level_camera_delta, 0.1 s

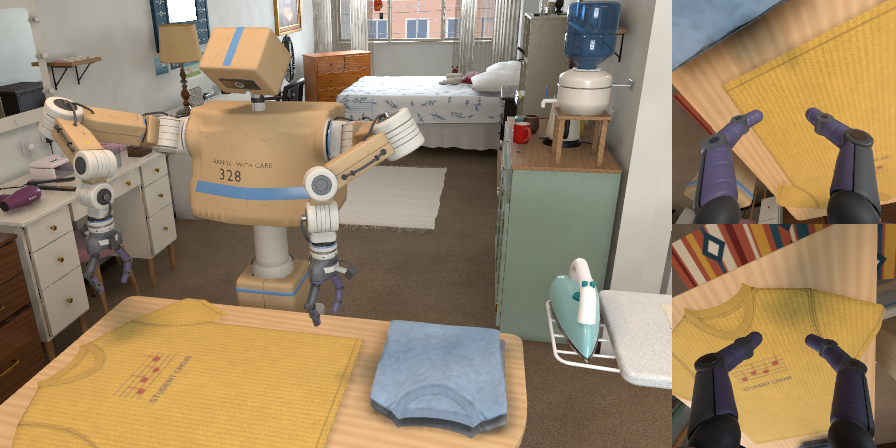R -583 675 1330, 0 100 0, 59 0 81, 50, tips 0 -34 146, 0 33 146. L -43 687 1174, 0 100 0, -59 0 -81, 50, tips 0 34 146, 0 -33 147. Base. Camera 831, -1 37 93, 100 3 0

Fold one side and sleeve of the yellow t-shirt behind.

R491536500499485500499t500501501i500500500 L514532501500485500501t500500500i500500500 B500500500
